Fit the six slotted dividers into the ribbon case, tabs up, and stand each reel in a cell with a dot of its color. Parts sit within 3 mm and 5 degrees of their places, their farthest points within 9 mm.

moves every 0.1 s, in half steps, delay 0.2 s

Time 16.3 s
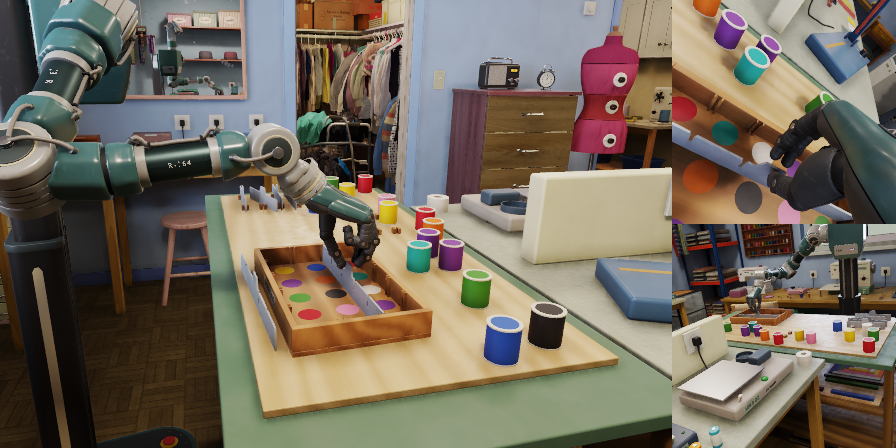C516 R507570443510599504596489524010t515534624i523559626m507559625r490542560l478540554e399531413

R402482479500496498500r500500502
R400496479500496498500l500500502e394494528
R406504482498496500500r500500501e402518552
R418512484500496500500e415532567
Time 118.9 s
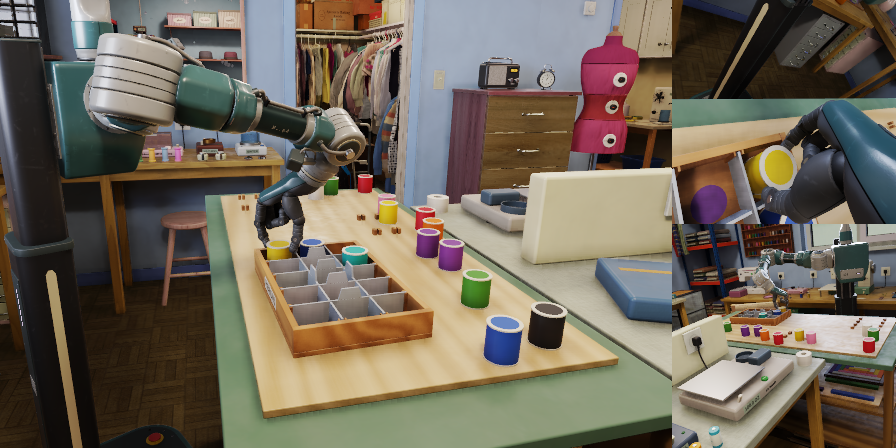C516 R476573466500600500412500547026t515518624i515573625m506545562r490542556l478542551e439503412

hold
Rt500511498i501490498
R498498500t501500500i500499500
Rt500499500i500501500
Rt500498500i500501500
Rt500498500i500502500
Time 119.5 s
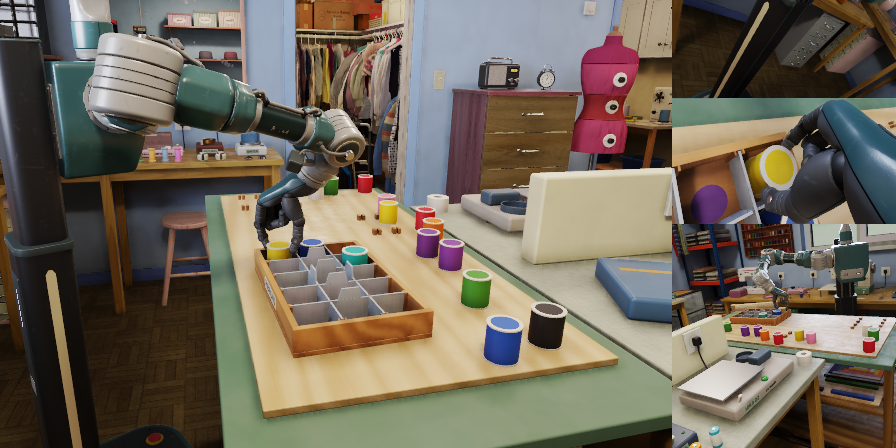C516 R476574466500600500412500547027t515518624i515574625m506545562r490542556l478542551e439503412

Rt500498500i500502500
Rt500493500i500508500m500499504r500499502l501498502
R499492504t500494500m500498507r500498506l500499503
R499468506m500498507l501498505
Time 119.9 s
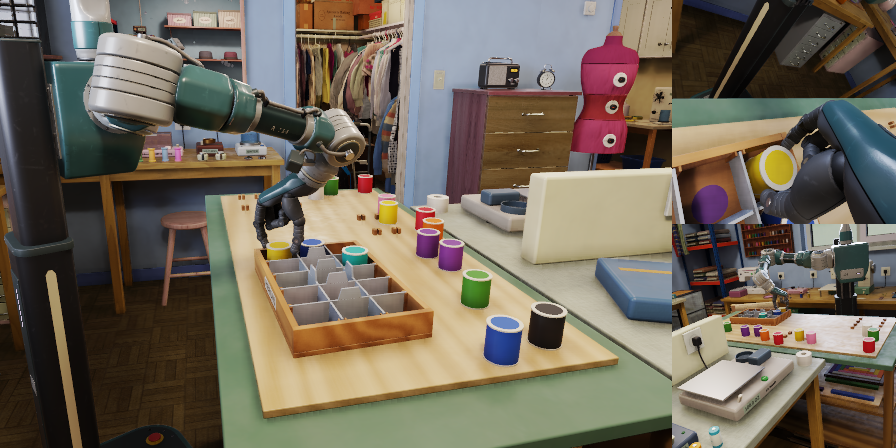C516 R476574466500600500412500547031t515515624i515576625m506545562r490542556l478542551e439503412

R501444516500504498500m500500506l500499503
R504436545500508500500m500500505r500500502l500500503
R509444579500510500500r500500502l500500502
R513464602498510500500r500500502
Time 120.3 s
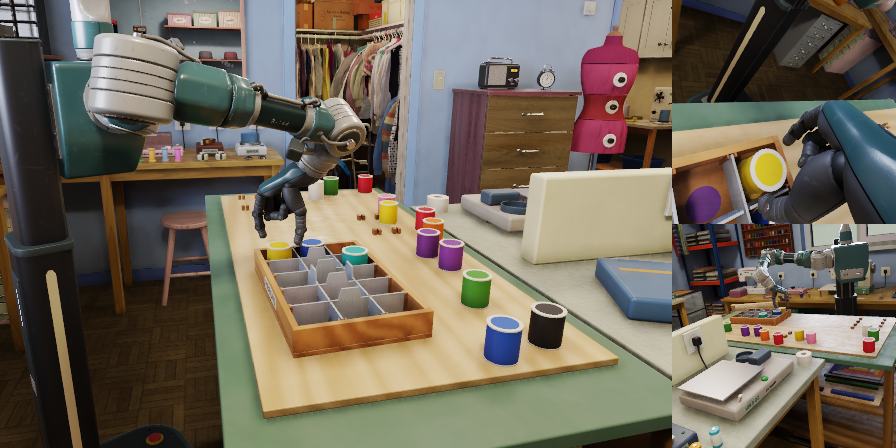C516 R477568467501600500412501548039t515509624i514584625m506543570r490540562l478540556e438503412

R513482610500510500500r500500502l500500501
R513494612500510500500r500500502l500500501
R513498610500512500500
R513500610500512500500l501499501
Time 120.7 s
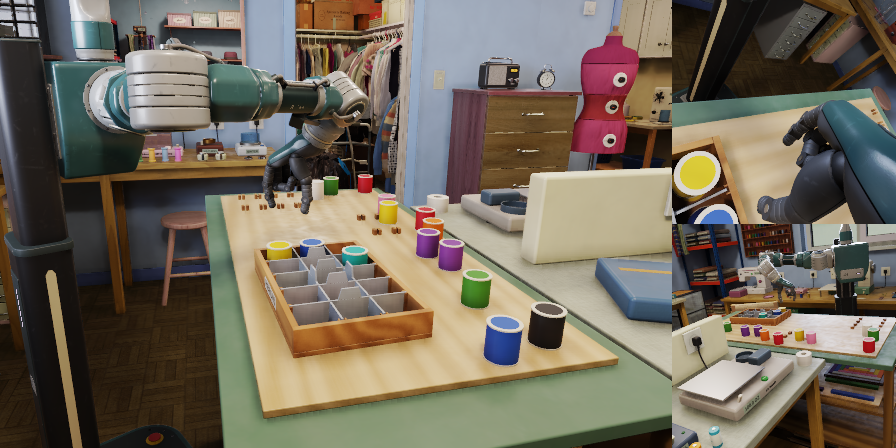C516 R479559486501600499416501554040t515509624i514584625m506543574r490540565l478540558e449507416

R513500610502512500500
R511500612502510500500
R511498612500510498500
R511498610500512498500e562524576
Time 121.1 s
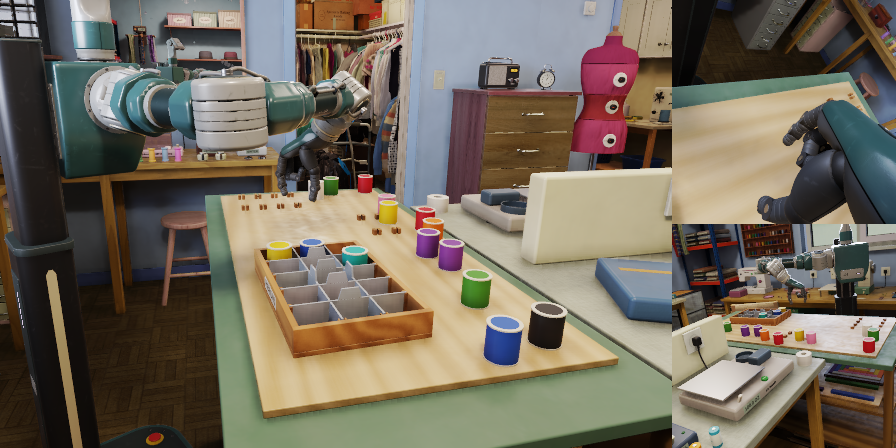C516 R483559509500600499421501561040t515509624i514584625m506543574r490540566l479539559e466514428

R511498610500512498500e557518581
R511500610502510498500
R511500610502510498500
R512500608500512498500
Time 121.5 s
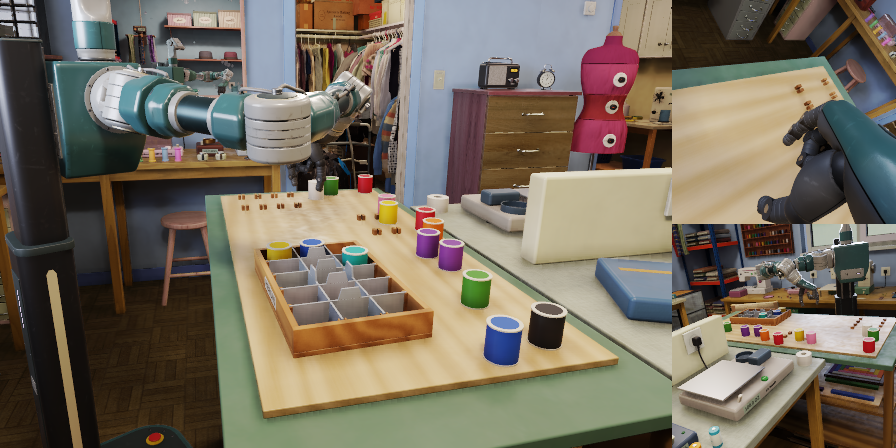C516 R486559532500600499426501567040t515509624i514584625m506543574r490540566l479539559e479520444

R512498608500512500500
R511500610502512500500
R511500610502510498500
R511500610500510498500e518500596
